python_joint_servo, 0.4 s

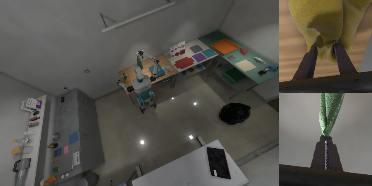R joints 148 33 -96 81 -87 87 -131, 548 -193 666, 82 -2 -58, 3 100 0, 4. L joints 83 28 -108 63 75 -48 45, 682 221 39, 44 -1 -90, 2 100 0, 40. Torso joints 399. Base. Camera -890 210 1852, 48 -6 -87, -40 -90 -16
right.servo_j([2.582, 0.584, -1.682, 1.418, -1.526, 1.512, -2.294])
right.gripper.move(0.004)
left.servo_j([1.446, 0.485, -1.886, 1.100, 1.304, -0.836, 0.778])
left.gripper.move(0.040)
torso.move(0.399)
base.move(0.000, 0.000, 0.000)

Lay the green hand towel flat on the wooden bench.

right.servo_j([2.583, 0.583, -1.683, 1.419, -1.527, 1.513, -2.292])
right.gripper.move(0.000)
left.servo_j([1.466, 0.515, -1.878, 1.148, 1.302, -0.845, 0.772])
left.gripper.move(0.070)
